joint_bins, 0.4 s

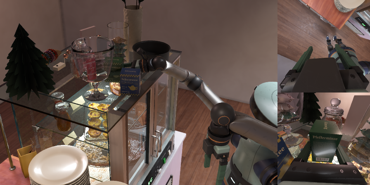R joints 135 66 -98 84 -121 61 39, 583 -496 1485, 92 -32 -22, -33 -94 0, 61. L joints 164 17 -146 58 -25 115 -161, 382 232 1453, 0 0 -100, 0 -100 0, 80. Torso joints 446. Camera 785 921 2199, -20 -84 -51, -97 22 1

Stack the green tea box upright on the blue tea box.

143 107 140 104 141 149 109 191 128 128 128 128 128 128 128 255 128
